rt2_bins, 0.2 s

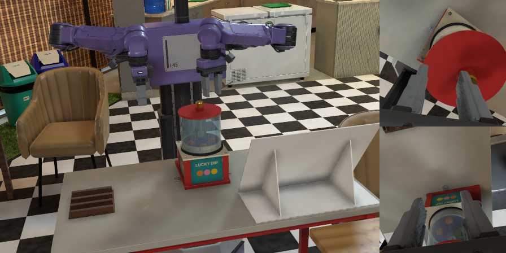R 448 -228 323, 0 -1 -100, -100 1 0, 48. L 460 20 327, 0 0 -100, 36 -93 0, 40. Base. Camera 1896 -327 770, -92 17 -36, 20 98 -5

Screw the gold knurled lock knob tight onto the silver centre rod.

0 128 128 128 128 128 128 124 127 154 127 129 127 157 146 128 128 128
